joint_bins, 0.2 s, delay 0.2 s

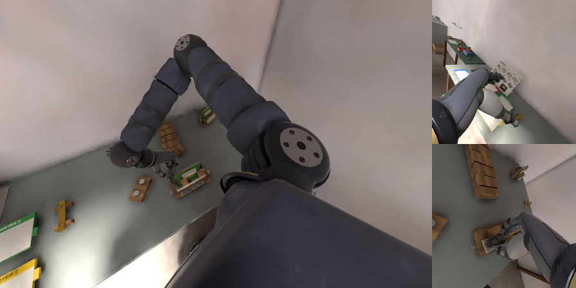R joints 102 29 -127 115 87 -87 155, 402 -190 962, -25 11 -96, 22 -96 -16, 29, tips 15 24 124, 24 68 126, 6 69 125, -10 42 58, -22 41 52. L joints 2 38 69 141 79 -92 66, 360 400 1288, 66 -62 -43, -73 -66 -17, 96, tips 15 12 123, 21 -106 124, 4 -106 125, -13 -107 122, -28 -104 102. Torso joints 786. Base. Head -57 52. Camera 91 -63 1490, 34 -52 -78, -84 -54 0

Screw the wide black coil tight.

122 165 130 147 79 162 53 84 128 128 128 128 128 128 128 128 128 128 128 128 128 127 129 128 129 127 130 128 128 130 255 128 128 128 128 128 128 128 128 128 128 128 128 128 128 128 128 128 128 128 128 128
